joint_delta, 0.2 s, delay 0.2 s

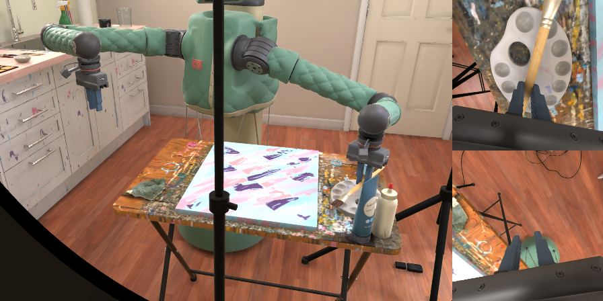R joints 98 31 -88 102 -82 95 -108, 746 -20 217, 0 0 -100, 0 -100 0, 24. L joints -41 65 55 105 74 -105 -14, 441 835 56, 0 0 -100, -14 -99 0, 13. Torso joints 482. Camera 1556 1084 667, -74 -51 -43, -57 82 0

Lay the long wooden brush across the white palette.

R500500500500500500500500 L500501499501500501502496
